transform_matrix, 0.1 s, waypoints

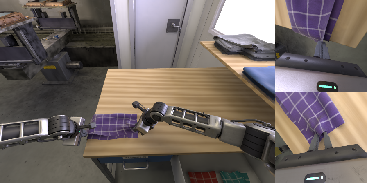R 435 7 817, 19 44 -88, 92 -40 0, 18. L 397 263 819, 34 1 -94, -94 3 -34, 2. Base. Head 0 43. Camera 123 0 1361, 73 0 -68, 0 -100 0
right matrix: 0.351 0.916 0.193 0.435 0.806 -0.400 0.437 0.007 0.477 0.002 -0.879 0.817; gripper: 0.018
left matrix: -0.028 -0.938 0.345 0.397 -0.999 0.034 0.010 0.263 -0.021 -0.344 -0.939 0.819; gripper: 0.002
base: 0.000 0.000 0.000
head: -0.002 0.750

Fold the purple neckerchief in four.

right matrix: 0.357 0.915 0.186 0.433 0.809 -0.403 0.428 0.007 0.467 -0.002 -0.884 0.816; gripper: 0.022
left matrix: -0.028 -0.941 0.337 0.397 -0.999 0.032 0.006 0.262 -0.017 -0.337 -0.941 0.819; gripper: 0.000
base: 0.000 0.000 -0.001
